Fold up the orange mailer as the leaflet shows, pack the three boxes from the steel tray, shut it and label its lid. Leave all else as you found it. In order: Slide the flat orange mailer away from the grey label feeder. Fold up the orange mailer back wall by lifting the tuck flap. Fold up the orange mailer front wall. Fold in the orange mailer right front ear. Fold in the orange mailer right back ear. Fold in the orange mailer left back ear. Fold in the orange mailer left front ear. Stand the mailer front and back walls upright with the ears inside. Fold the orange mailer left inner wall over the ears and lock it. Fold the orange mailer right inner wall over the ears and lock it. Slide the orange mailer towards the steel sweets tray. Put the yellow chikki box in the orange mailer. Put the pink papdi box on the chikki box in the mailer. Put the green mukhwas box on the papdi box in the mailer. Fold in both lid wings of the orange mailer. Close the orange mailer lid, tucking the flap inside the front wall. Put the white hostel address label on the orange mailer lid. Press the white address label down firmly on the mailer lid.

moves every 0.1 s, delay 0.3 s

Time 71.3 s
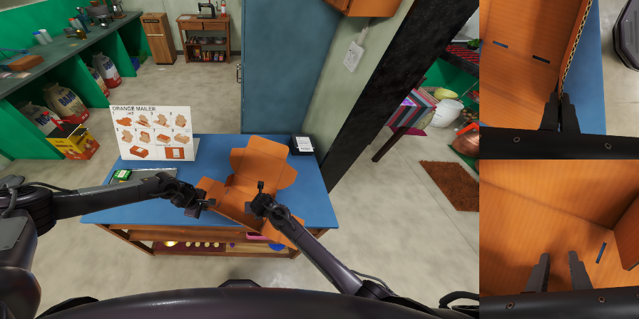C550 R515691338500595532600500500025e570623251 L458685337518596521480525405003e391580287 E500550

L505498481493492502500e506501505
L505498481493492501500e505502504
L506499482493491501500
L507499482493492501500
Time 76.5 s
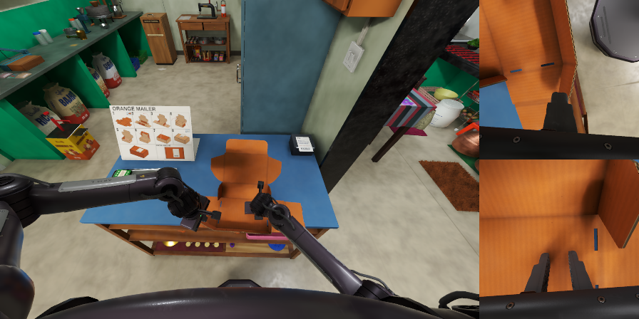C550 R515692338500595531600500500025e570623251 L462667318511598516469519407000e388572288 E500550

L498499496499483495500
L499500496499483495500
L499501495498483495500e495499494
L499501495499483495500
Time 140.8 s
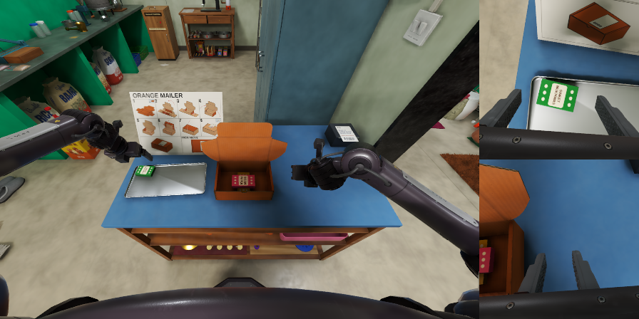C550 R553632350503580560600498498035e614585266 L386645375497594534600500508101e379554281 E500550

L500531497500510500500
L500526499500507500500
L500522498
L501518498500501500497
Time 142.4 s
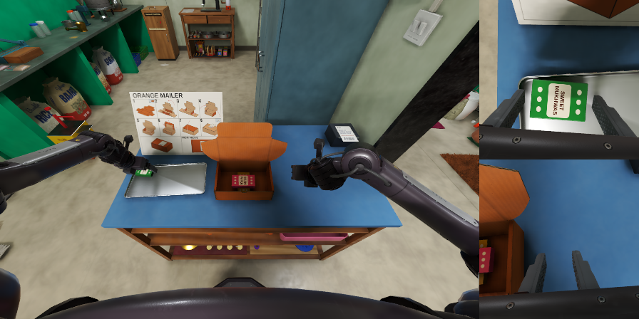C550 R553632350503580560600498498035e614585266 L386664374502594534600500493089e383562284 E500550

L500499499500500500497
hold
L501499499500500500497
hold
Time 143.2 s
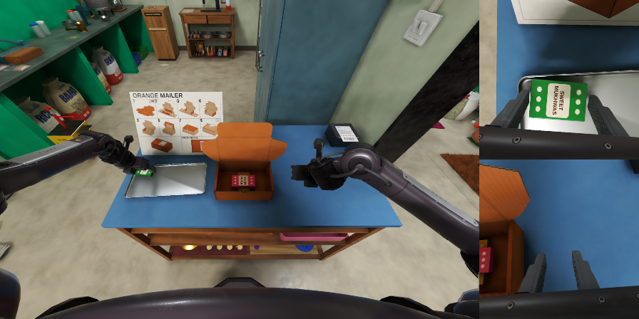C550 R553632350503580560600498498035e614585266 L386664374502594533600500493077e383562284 E500550

L501491498500500500497e501494502
L500470499e496484497
L502454499
L509454495
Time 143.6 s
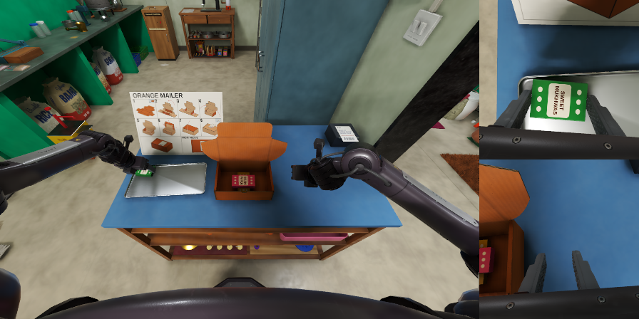C550 R553632350503580560600498498035e614585266 L386663374502594533600500493074e383562284 E500550

L518464491
L531477487500499500500
L541488484
L547493482e500496501
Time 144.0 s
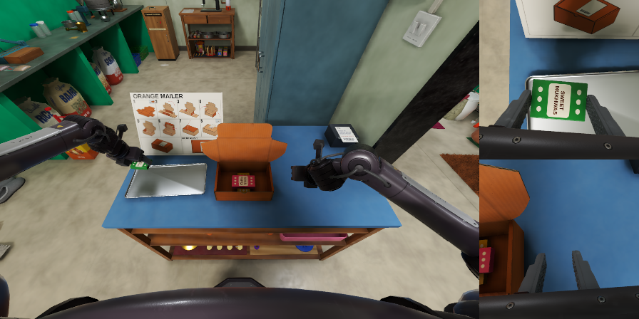C550 R553633350503580560600498498035e614585265 L389647373502594534600500493074e379555280 E500550

L549496480
L550497480
L549497480500499500500
L549497480
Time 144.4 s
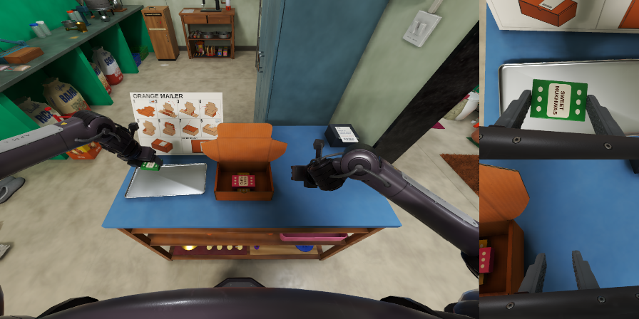C550 R553633350503580560600498498035e614585266 L407642366502594534600500494074e377552278 E500550

L550497483e513499519
L550498487500499500500e519500524
L551498491e525501528
L552499495500499499500e529503529
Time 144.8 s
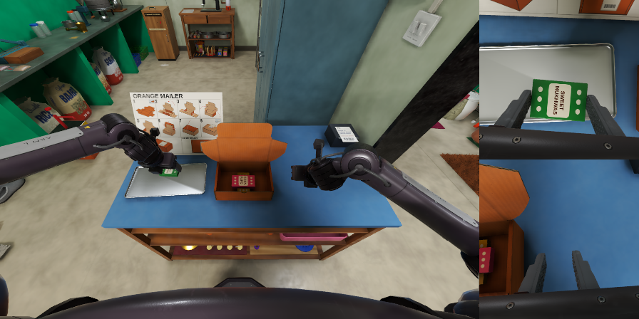C550 R553633350503580560600498498035e614585266 L428641358501594534600501495074e379553281 E500550

L553498499500498499500e534503531
L552499500e539504530
L552499500500499500500e540505528
L552499500500499500500e544503526
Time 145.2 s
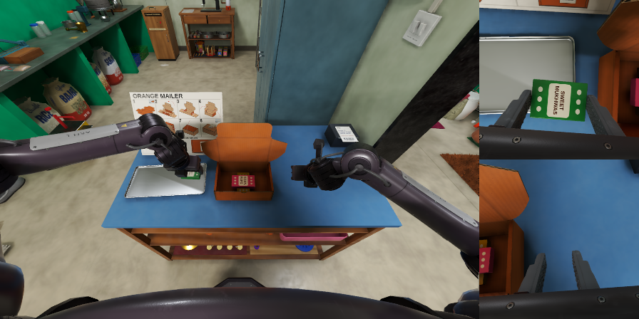C550 R553633350503580560600498498035e614585266 L451640355501594534600500497074e388553292 E500550

L552500500500499500500e546504523
L551501501e547503519
L551503502
L551503503
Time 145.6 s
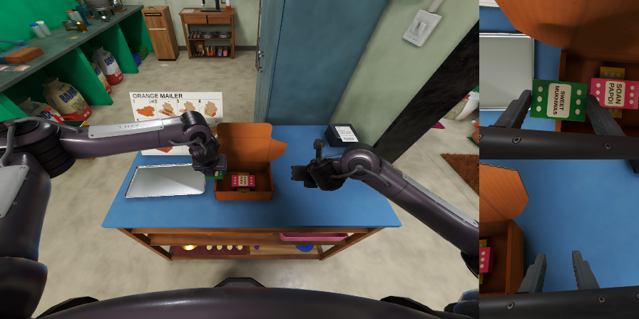C550 R553633350503580560600498498035e614585266 L474640356500594534600501499074e406554304 E500550

L543502501
L523500500
hold
hold
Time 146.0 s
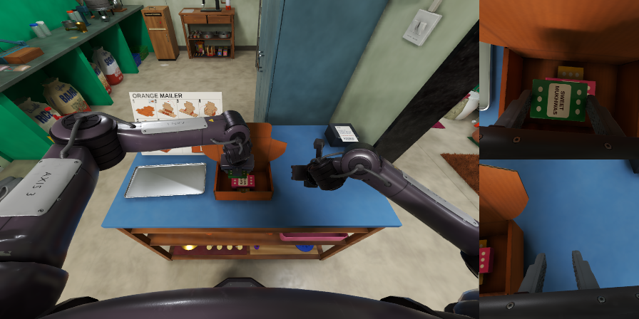C550 R553633350502580560600498498035e613585266 L497642357500594533600501499074e427556311 E500550

hold
hold
hold
L499500499
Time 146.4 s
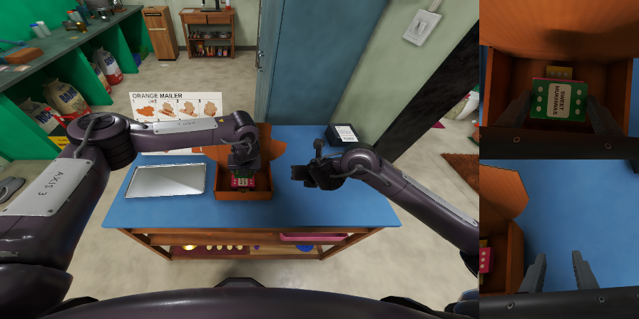C550 R552632350503580560600498498035e613585266 L500642358500594534600500499074e432557312 E500550

hold
hold
hold
hold
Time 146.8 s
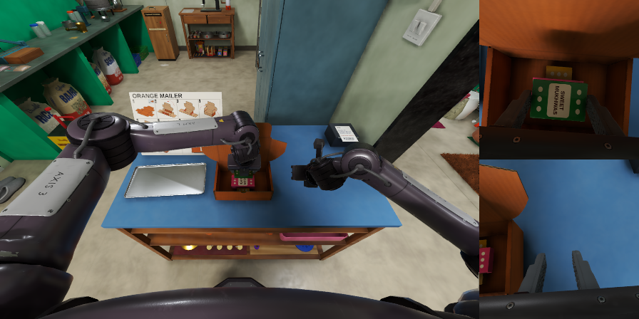C550 R553633350502580560600498498035e613585266 L500642358500594534600500499074e432557312 E500550

L499511499
L499523499
L499527499
L499523499e506510499
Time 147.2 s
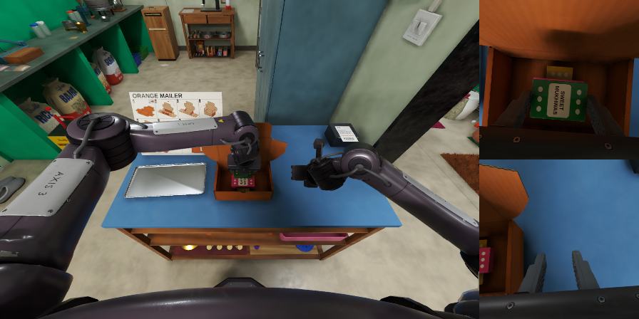C550 R553633350502580560600498498035e613585266 L500642358500594534600500499074e432557312 E500550

L499518498
L499511499501500500519
L499505499
hold
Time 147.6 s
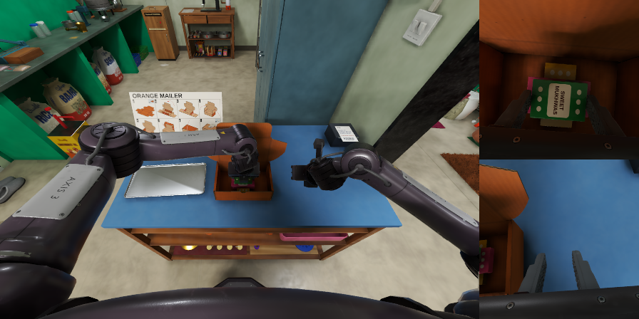C550 R553633350502580560600498498035e613585266 L500654358500594533600500499074e433562311 E500550

hold
hold
hold
hold
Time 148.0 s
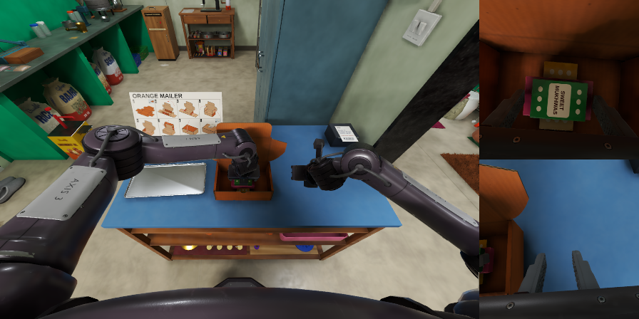C550 R553633350502580560600498498035e613585266 L500656358500594534600500499093e434564311 E500550

hold
hold
hold
L498499499
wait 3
R499498499 L499497499
R499493499e499494501 L499493499e503494500
R499486499e500486500 L499487499e503487500
R499480499e500481500 L499481499e503481500
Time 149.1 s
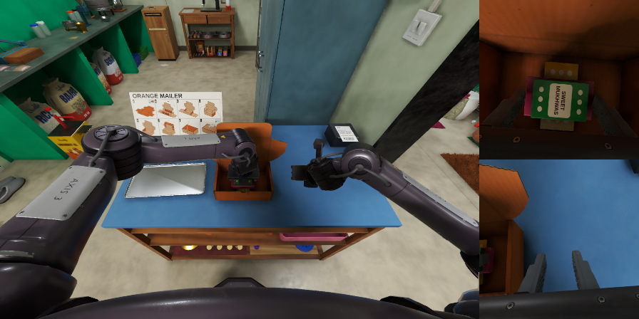C550 R553633350502580560600498498035e613585266 L499656358500594534600500499093e434564311 E500550

R499476498e499480502 L499476498e502479500
R499473498e498480504 L499473498e501478500
R499475499e498481503 L499476499e502480500
R499477500e499480502 L499477499e502480500
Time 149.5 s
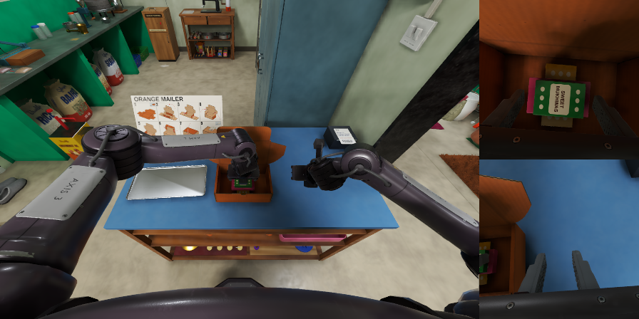C550 R553633350502580560600498498035e613585265 L499656358500594534600501499093e434564311 E500550

R499478499e499480502 L499478499e502480500
R499480499e499481501 L499480499e502481500
R499480499e499481500 L499481499e503481500
R499478498e499480501 L499479498e503480500
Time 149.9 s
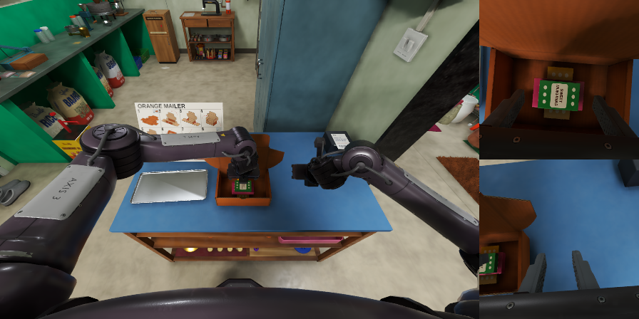C550 R553631350502580560600498498035e613585266 L499654358500594534600501499093e433563311 E500550

R499478499e499480501 L499479498e502480500
R499478499e499480501 L499478499e502480500
R499478499e499479501 L499478499e502480500
R499478499e499479501 L499478499e502480500
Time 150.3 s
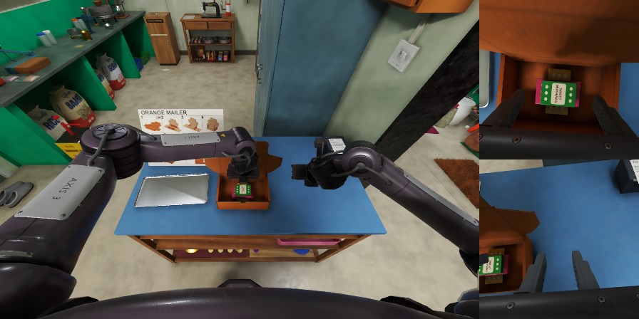C550 R553631350502580560600498498035e613585266 L499654358500594534600501499093e433563311 E500550

R499481499e500480500 L499481499e503481500
R499486498e500482499 L499486499e504484500
R499492498e500491499 L499493498
hold
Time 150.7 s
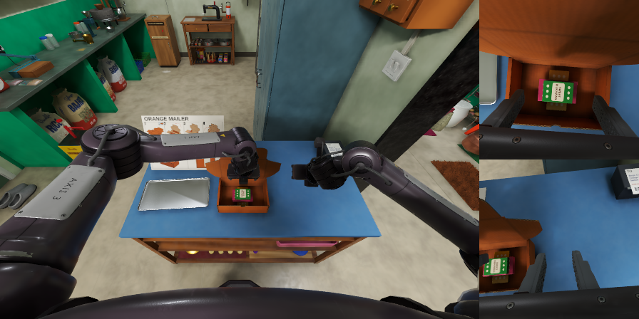C550 R553631350502580560600498498035e613585266 L499655357500594534600501499093e433563311 E500550

hold
hold
hold
R497502503501493497500 L486499500503507501500
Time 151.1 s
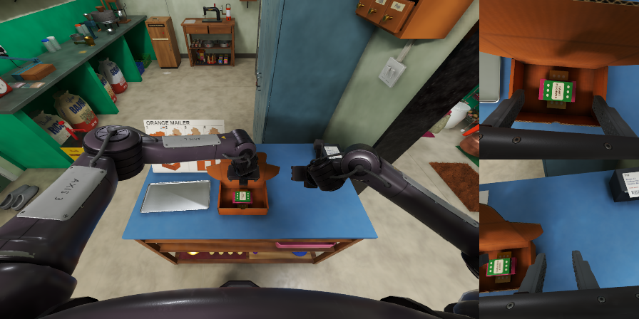C550 R553633350502580560600498498035e613585265 L499656357500594534600501499093e434564311 E500550

R495505508501486494500 L474500501507514502500
R493507509501483493500 L468501500508517502500
R492506510502483493500 L469501500508517502500
R494506509502483493500 L470501501508517503500e467489492
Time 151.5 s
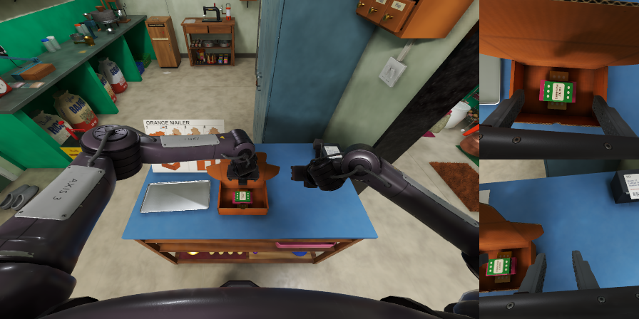C550 R552633351501580560600497502035e613585265 L497656358501593536600501495093e431563311 E500550

R495506509501484494525 L471501501508517503497e468489490
R495507508501484494500 L472500500508517502500e468490487
R494507509501483494500 L472500500508517502500e469489486
R494506509501483493500 L473499502508517503500
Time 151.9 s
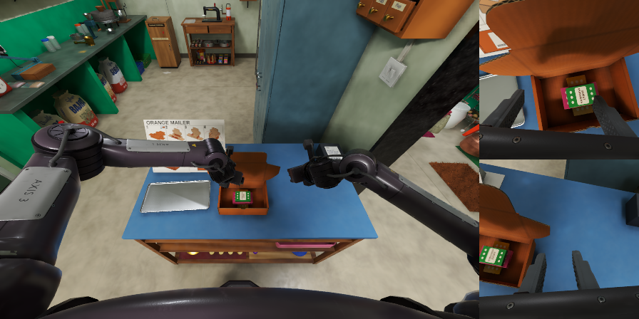C550 R550637355494579561595486527035e615584264 L485657358508589546595507470093e415559308 E500550

R494506509502483493500 L475499503508518503497e473496484
R494507508502483493500 L479498505507518503500e473506481
R494506508501484494500 L482496506506518503497e477507482
R495507508501484494500 L486494508506518503500e484501487
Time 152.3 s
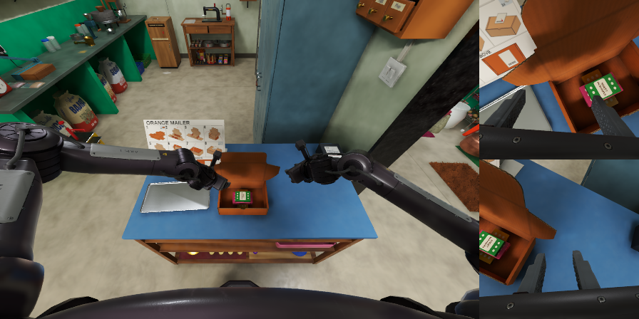C550 R548641360486579560584477550043e614583266 L473657359517583553584516448090e401555302 E500550

R496508509501483493500 L489493510506518504497e490501491
R496507509501483493500 L490492511506518504500e492503492
R495507508501483494500 L490493511505518504497e495500495
R495507507502484494500 L491492510505518504500
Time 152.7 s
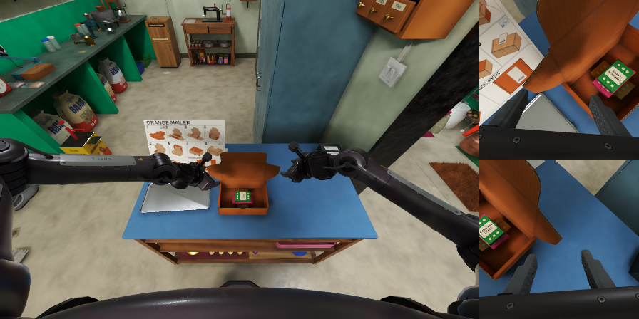C550 R546644364479580557566468568060e613584269 L465656362528579555566525429084e391556294 E500550

R495507508502484493500 L491492510505518505497e498499498
R496508508501484493500 L490493510505518505500e497501497
R496506507501485494500 L491493509505516504497
R497503504501490496500 L495494506503510502500
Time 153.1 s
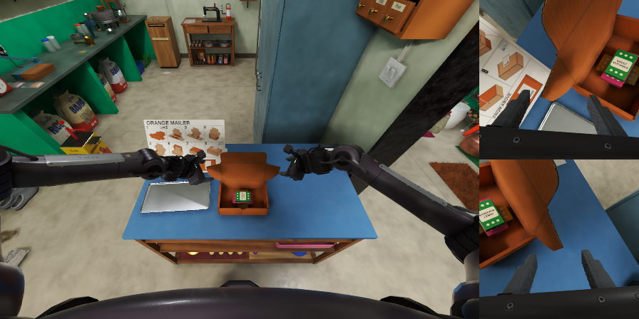C550 R544648368473581552542461582060e610584273 L461653368538577552543535417078e388555291 E500550

L499498501501503500497
hold
L500499498500500500497
hold
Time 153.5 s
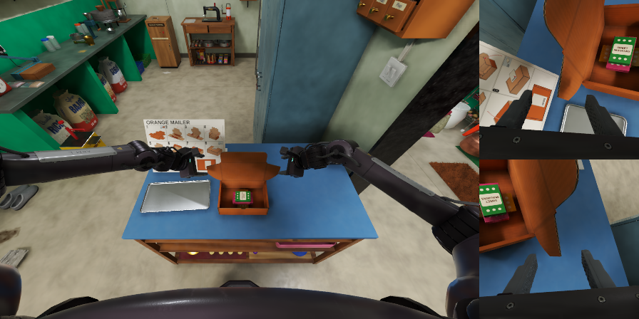C550 R542650371470583547521457588060e607584277 L457650372545576547521542412072e387554289 E500550

L500499499500500500497
hold
L500500499500500500497
R500499499
